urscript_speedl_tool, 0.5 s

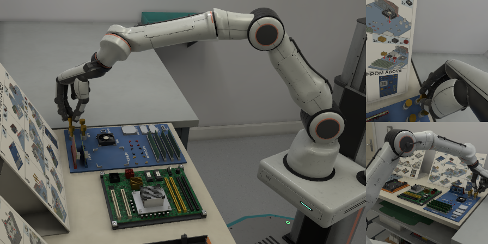R -270 723 1252, -3 99 -13, -88 3 47, 4, tips 21 54 176, 35 83 179, 8 75 177, -14 61 79, -31 59 72. Base. Camera 791, 5 49 87, 99 -11 0

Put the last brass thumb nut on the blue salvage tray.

speedl(in_tool([0.007, -0.003, 0.000, -0.09, -0.14, 0.00]), a=5)
rq_move(255)
set_thumb([0.000, 0.000, 0.000])
set_index([0.000, 0.000, 0.000])
set_middle([0.000, 0.000, 0.000])
set_ring([0.000, 0.000, 0.000])
set_little([0.000, 0.000, 0.000])
set_base([0.000, 0.000, 0.000])
